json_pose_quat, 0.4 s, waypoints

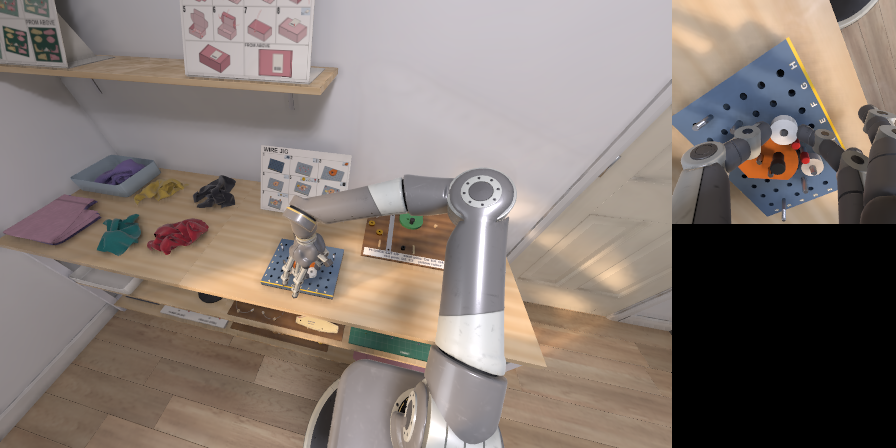R 420 350 69, 0 -1 -100, -83 56 0, 29, tips 0 -27 175, 30 96 176, 0 25 178, -30 94 176. Base. Camera 18 174 758, 67 15 -72, 21 -98 0
{"arm": {"position": [0.420, 0.350, 0.069], "rotation": [0.002, 0.471, -0.882, 0.003], "gripper": 0.029, "thumb": [0.000, -0.027, 0.175], "index": [0.030, 0.096, 0.176], "middle": [0.000, 0.025, 0.178], "ring": [-0.030, 0.094, 0.176]}, "base": [0.000, 0.000, 0.000]}

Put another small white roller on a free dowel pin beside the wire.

{"arm": {"position": [0.420, 0.350, 0.052], "rotation": [0.001, 0.471, -0.882, 0.002], "gripper": 0.014, "thumb": [0.000, -0.019, 0.173], "middle": [0.000, 0.011, 0.173]}}
